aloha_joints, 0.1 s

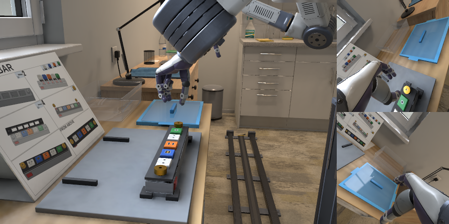R joints -35 23 39 135 46 -75 -8, 309 -410 236, 0 0 -100, 100 0 0, 96, tips 15 -12 123, 21 106 124, 4 106 125, -13 107 122, -28 104 102. L joints 46 21 -94 112 11 -70 65, 378 -61 144, 1 0 -100, -82 57 0, 41, tips 15 -19 124, 24 -74 125, 6 -75 125, -10 -40 66, -21 -39 59. Torso joints 848. Base. Camera 275 823 368, 13 -95 -28, -99 -14 0
[0.807, 0.369, -1.638, 1.957, 0.197, -1.230, 1.137, 0.42, 0.015, -0.019, 0.124, 0.024, -0.074, 0.125, 0.006, -0.075, 0.125, -0.010, -0.040, 0.066, -0.021, -0.039, 0.059, -0.608, 0.401, 0.685, 2.362, 0.804, -1.309, -0.137, 1.00, 0.015, -0.012, 0.123, 0.021, 0.106, 0.124, 0.004, 0.106, 0.125, -0.013, 0.107, 0.122, -0.028, 0.104, 0.102, 0.848, 0.000, 0.000, 0.000]

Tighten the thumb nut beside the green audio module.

[0.859, 0.369, -1.600, 1.986, 0.276, -1.263, 1.107, 0.43, 0.015, -0.018, 0.124, 0.024, -0.074, 0.125, 0.006, -0.075, 0.125, -0.010, -0.040, 0.065, -0.021, -0.039, 0.059, -0.609, 0.401, 0.685, 2.362, 0.803, -1.308, -0.138, 1.00, 0.015, -0.012, 0.123, 0.021, 0.106, 0.124, 0.004, 0.106, 0.125, -0.013, 0.107, 0.122, -0.028, 0.104, 0.102, 0.848, 0.000, 0.000, 0.000]
